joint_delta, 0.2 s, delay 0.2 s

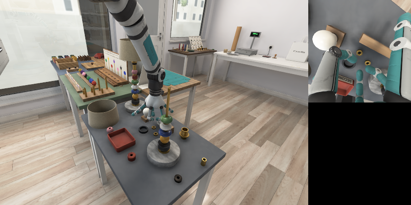R joints -22 82 61 0 37 137, 641 239 70, 0 0 -100, -41 -91 0, 30, tips 0 -23 133, 113 -37 129, 13 19 132, -13 19 132, -112 -36 130. Torso joints 850. Base. Camera 241 -292 528, 53 71 -48, 81 -58 4

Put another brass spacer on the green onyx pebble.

R499584412498502481501t500500500i500501500m500500500r500500500l498499498
